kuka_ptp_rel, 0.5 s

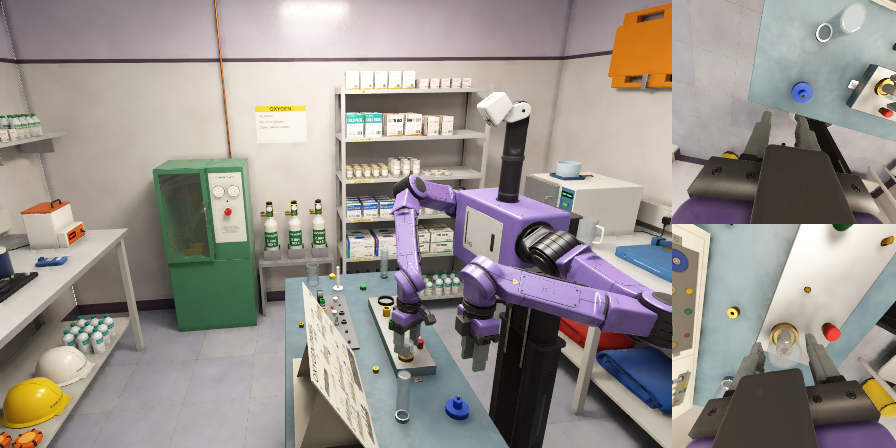R joints 115 -18 48 79 -32 -61 151, 425 124 80, 0 0 -100, -88 -47 0, 59. L joints 147 96 40 129 -48 -122 77, 371 370 201, 0 0 -100, 0 -100 0, 36. Torso joints 828. Base. Camera 850 1047 792, -22 -92 -32, -97 23 -1

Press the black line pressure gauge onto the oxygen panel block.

R: PTP_REL {A1 5.57, A2 14.15, A3 4.83, A4 7.87, A5 -0.25, A6 -8.15, A7 -12.33}
L: PTP_REL {A1 0.03, A2 -0.44, A3 -0.11, A4 -0.14, A5 0.04, A6 0.33, A7 -0.05}
